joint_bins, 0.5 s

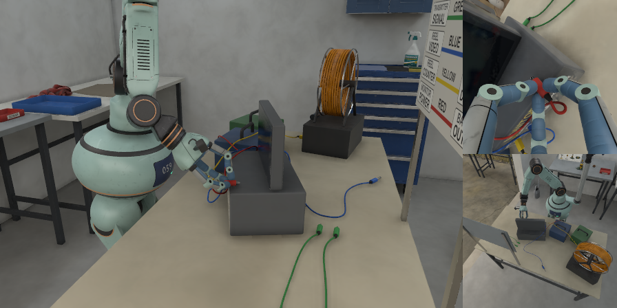R joints 57 31 126 90 51 23, 372 -278 130, 71 21 -67, -62 -25 -74, 11, tips 0 -12 144, 13 5 144, -13 5 144. Torso joints 297. Base. Camera 601 -1062 493, -25 91 -34, 96 27 0

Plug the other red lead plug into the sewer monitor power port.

127 134 126 132 128 122 0 128 128 128 128 129 128 128 128 128 128 128 128 128
